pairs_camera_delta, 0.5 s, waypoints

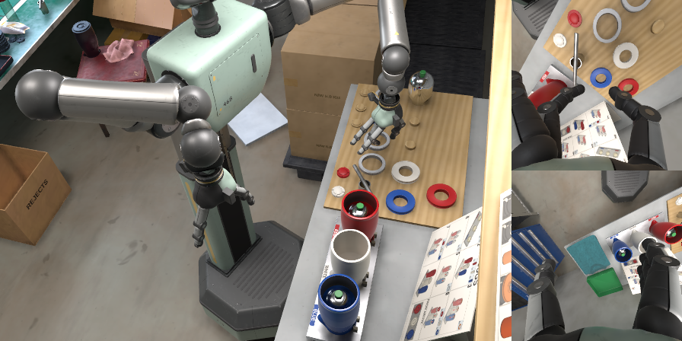R -76 103 1149, 11 63 77, 64 -64 43, 126, tips 0 -75 145, 23 74 147, 0 74 147, -23 74 147. L 413 -103 1655, 12 64 76, 92 -36 16, 36, tips 0 28 145, 23 -102 129, 0 -26 147, -23 -102 129. Base. Camera 2300, -12 -63 -76

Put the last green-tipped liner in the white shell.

R: position x=+0 y=-1 z=+0 rotation rx=-0.1 ry=+0.0 rz=+0.0 index index_x=+0 index_y=+0 index_z=+0 middle middle_x=+0 middle_y=+0 middle_z=+0 ring ring_x=+0 ring_y=+0 ring_z=+0 | L: position x=+92 y=-117 z=+129 rotation rx=+0.2 ry=+0.3 rz=-0.2 thumb thumb_x=+0 thumb_y=+0 thumb_z=-1 index index_x=+0 index_y=+1 index_z=+1 middle middle_x=+0 middle_y=+0 middle_z=+0 ring ring_x=+0 ring_y=+1 ring_z=+1 | base forward=+0 left=+0 turn_left=+0.0
